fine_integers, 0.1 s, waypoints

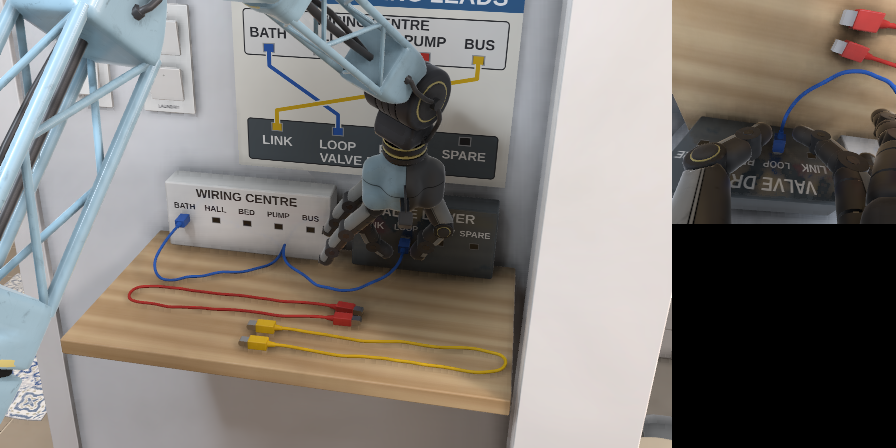R 813 -237 67, 29 4 -96, -15 99 0, 24, tips 0 -27 176, 30 107 169, 0 21 178, -30 108 169. Camera -244 -392 626, 87 21 -44, 24 -97 1
81271,-23717,6706,-2109,28343,278,2428,0,-2687,17583,3034,10747,16943,0,2071,17820,-3034,10823,16920

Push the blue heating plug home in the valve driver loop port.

81332,-23732,6710,-2111,28358,287,1990,0,-2329,17580,3034,12487,15664,0,1807,17822,-3034,12455,15710
